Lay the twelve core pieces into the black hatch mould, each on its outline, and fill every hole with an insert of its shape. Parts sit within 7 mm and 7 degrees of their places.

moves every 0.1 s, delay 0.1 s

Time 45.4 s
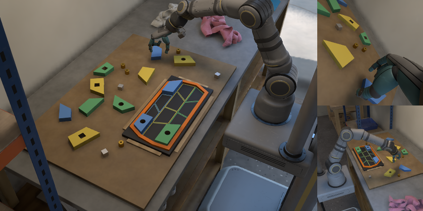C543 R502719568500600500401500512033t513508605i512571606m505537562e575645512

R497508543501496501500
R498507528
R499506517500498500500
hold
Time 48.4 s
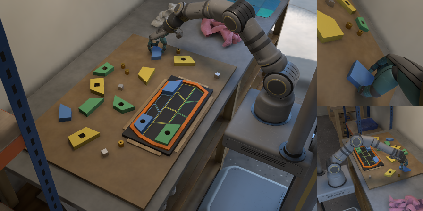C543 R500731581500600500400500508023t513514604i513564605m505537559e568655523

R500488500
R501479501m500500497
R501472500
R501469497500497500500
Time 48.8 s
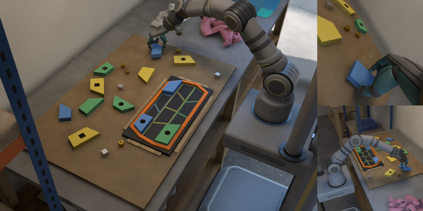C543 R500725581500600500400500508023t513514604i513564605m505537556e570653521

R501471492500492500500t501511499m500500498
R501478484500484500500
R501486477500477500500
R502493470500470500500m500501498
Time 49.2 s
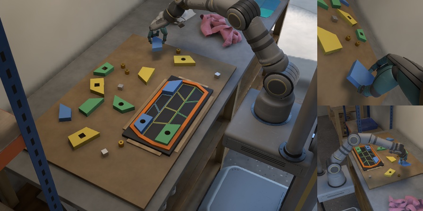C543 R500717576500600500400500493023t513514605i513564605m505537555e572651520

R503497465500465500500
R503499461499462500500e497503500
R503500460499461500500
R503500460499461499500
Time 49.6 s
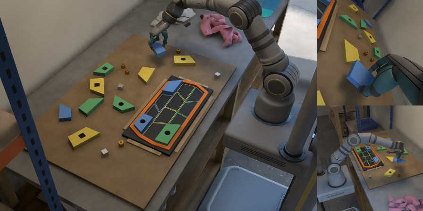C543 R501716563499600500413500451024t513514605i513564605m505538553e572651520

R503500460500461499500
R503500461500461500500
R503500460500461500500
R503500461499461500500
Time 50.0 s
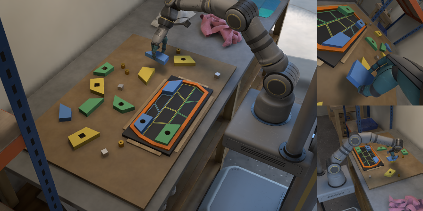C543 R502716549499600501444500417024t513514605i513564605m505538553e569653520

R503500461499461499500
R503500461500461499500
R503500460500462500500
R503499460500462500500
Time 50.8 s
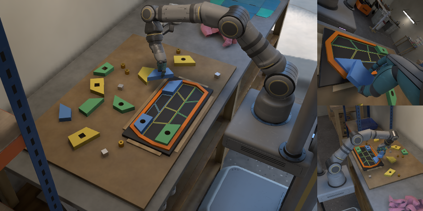C543 R504717522499600500534501406024t513514605i513564605m505538553e562656513

R503502461500462499500e488505478
R503505462500463500500
R503507464499465500500
R503508469499470500500
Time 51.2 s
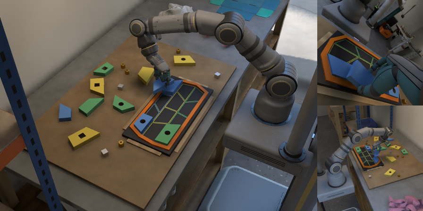C543 R505718508500600500572501431024t513514605i513564605m505538553e559658506

R502508475500476500500
R501507484500484500500
R501505491500490500500
R501503496
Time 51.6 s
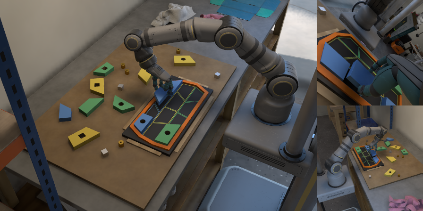C543 R505721501500600500586500450024t513514605i513564605m505538553e557659502

R501501499500498500500t502511498
hold
hold
hold
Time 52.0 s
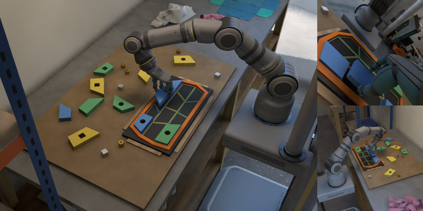C543 R505721501500600500587500451024t514514605i513564605m505538553e557659502

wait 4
R501502502499499500500
R501505502499498501500
R501508502
R501510501499499500500
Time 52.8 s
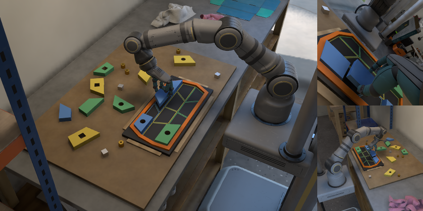C543 R506722501499600499588500452024t514514605i513564605m505538553e557659502

R501510501
R500511501
R500509501
R500507502
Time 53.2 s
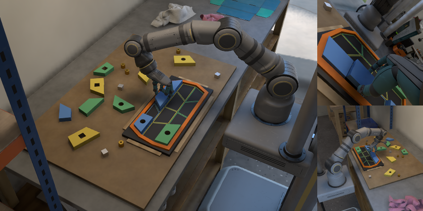C543 R506726501500600499588500453024t514514605i513564605m505538553e556660502

R500505503
R499503503
R499502502t500511498
hold
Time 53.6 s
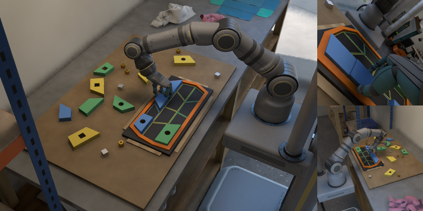C543 R505728502500600498588500453024t514514605i513564605m505538553e556661503

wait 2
Rt500505499i501495499
Rt501500500i500499500
Rt500499500i500501500
Rt500499500i500502500
Rt500498500i500502500
Rt500497500i500503500
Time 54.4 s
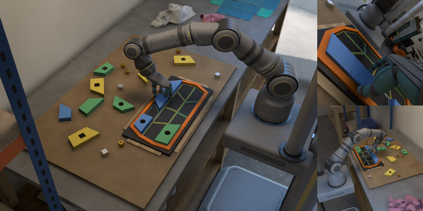C543 R505728502500600499588500453028t514511604i513567605m505538553e556661503

Rt500497500i500503500
Rm500499504
Rt499499500m500500505
Rm500500505
R501498501m500500505
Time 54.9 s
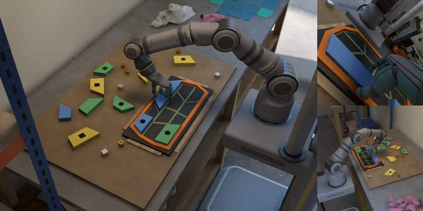C543 R505728502500600499588500453031t513510604i513569605m505537557e556661503

R501494501m500499504
R500489502500502500500t500496500i500504500m500499503
R500483503501505500500m500500502
R499480506502512499500i500503500
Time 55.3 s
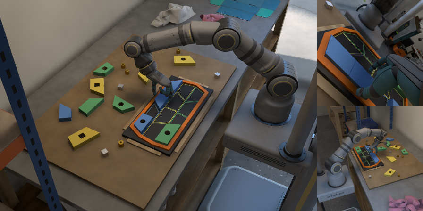C543 R505725502500600499587500451035t513507604i513572605m505536562e556660503

R497479509503520498500
R495482513504528497500
R493488516504534496500
R491493517504538495500
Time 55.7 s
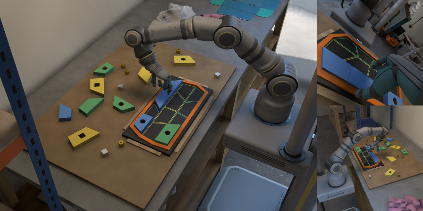C543 R504719506503600503569500428036t513506604i513573605m505537562e557659505

R490497518503539494500
R488499518503540494500e499505509
R486500518502540494500
R484500518502540494500
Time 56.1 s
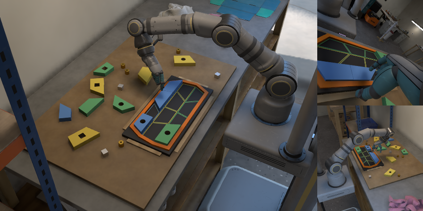C543 R500718512512599503528500404036t513506604i513573605m505537562e557661509

R483500518501540493500
R482500518500540493500
R480500519499540493500
R479500520498540494500
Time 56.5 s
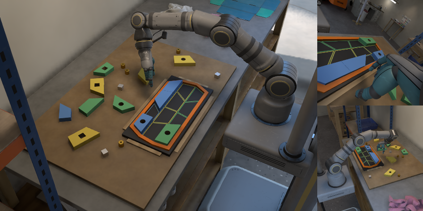C543 R494718518521598496480500402036t513506604i513573605m505537562e557663513

R478499521497540494500
R477500522496540494500
R476500523496540495500
R475500524496540495500
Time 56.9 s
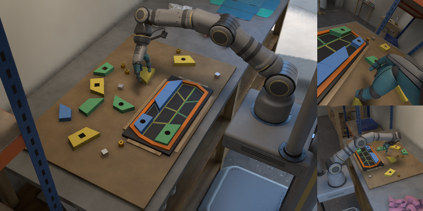C543 R486718524523596481437500422036t513506604i513573605m505537562e557665517

R474499524495540496500
R473500525494540497500
R472500526494541497500
R472500527494541498500
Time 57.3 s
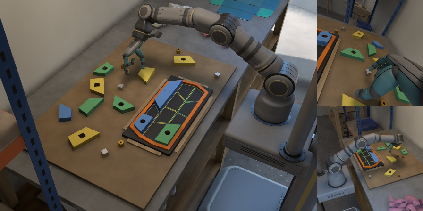C543 R476718532514593466408500461036t513506604i513573605m505537562e558666519

R471500528493540499500e498501497
R470501529493540500500
R468503529493540501500
R468504529494540501500
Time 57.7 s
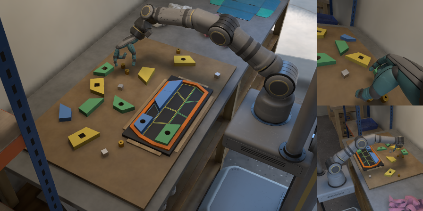C543 R465718542496589455400500508036t513506604i513573605m505537562e557667519

R468506528494538502500
R471508525495534502500
R475509522496529503500
R481508515498521502500
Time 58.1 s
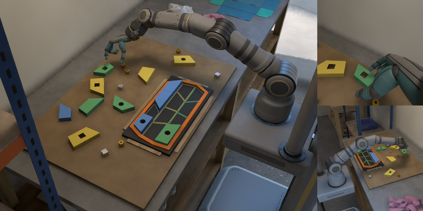C543 R454721551475586455413500549036t513506604i513573605m505537562e554671517

R488507510499514502500
R493504505499508501500
hold
hold
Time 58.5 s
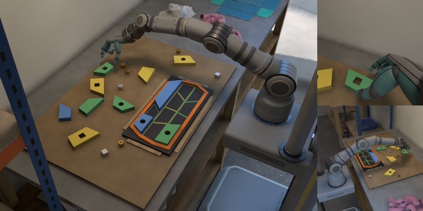C543 R451723554468585457420500560036t513506604i513573605m505537562e552673517

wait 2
R499504498
R497508497
R494513494
R493515494
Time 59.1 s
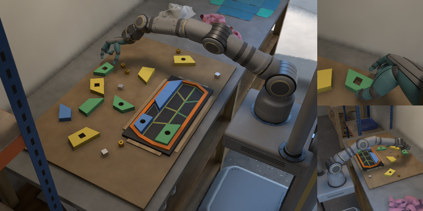C543 R450725553468585457420500560036t513506604i513573605m505537562e552674516

R493516493
R494514494
R495511495
R496507497t500503500i500497500
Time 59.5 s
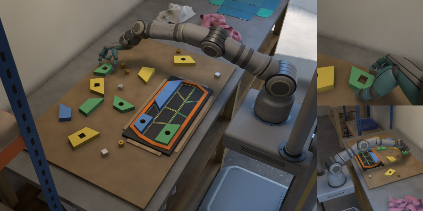C543 R447730551468585457420500560036t513506604i513573605m505537562e550677516

R498503498t500506500i500495500
Ri500495500
Rt500505500i500495500
Rt500504500i500495500
